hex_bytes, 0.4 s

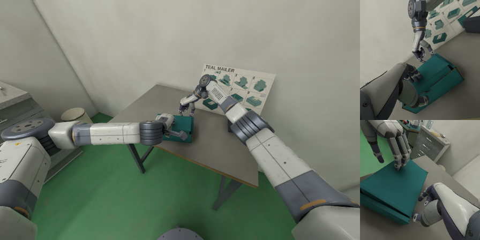R 36 473 546, -2 99 -16, -99 0 13, 21, tips 15 21 124, 16 72 126, 6 43 74, -10 40 66, -22 39 59. L -48 446 408, 4 95 30, -21 31 -93, 50, tips 15 -14 125, 21 -80 126, 4 -77 125, -13 -81 121, -28 -82 109. Base. Head 0 43. Camera 1342, 0 68 73, 100 0 0

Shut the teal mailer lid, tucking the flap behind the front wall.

7FB7B869C7FD7F480FC6380080080080080080080080080080080080080080080080D87A8378008008007888008008008008008008007DE80E800800800800800800800800800800800
